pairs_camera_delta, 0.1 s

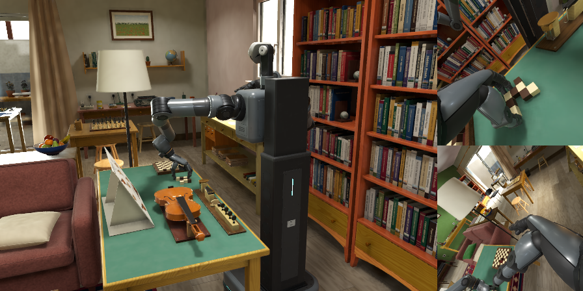R 143 -345 2151, -79 46 -41, -42 9 90, 96, tips 17 -13 122, 29 106 124, 6 107 125, -18 107 121. L -208 175 1915, 2 97 25, -99 5 -12, 58, tips 17 -11 124, 27 -85 125, 6 -85 124, -13 -40 64. Camera 661, -2 -97 -25

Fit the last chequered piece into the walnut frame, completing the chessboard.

R: position x=+0 y=+0 z=+0 | L: position x=+0 y=-7 z=-2 grip=-15 thumb thumb_x=+1 thumb_y=-16 thumb_z=-2 index index_x=-1 index_y=+8 index_z=-1 middle middle_x=+0 middle_y=+8 middle_z=-1 ring ring_x=+0 ring_y=+0 ring_z=-3
